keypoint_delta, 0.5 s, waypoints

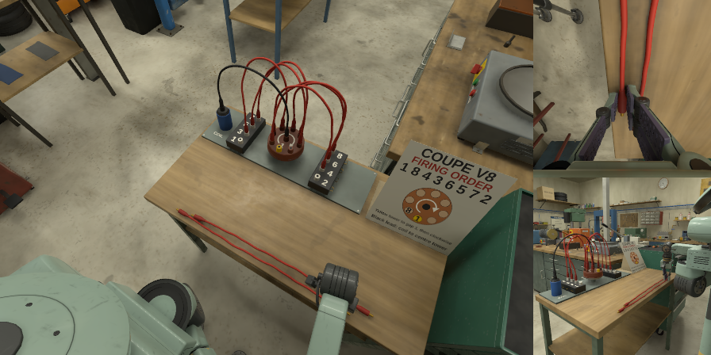R 190 829 60, 18 98 -10, 52 0 86, 14. Base. Camera 851, -1 86 51, 100 1 0

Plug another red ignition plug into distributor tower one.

R501373543459506541456506506 B500500500
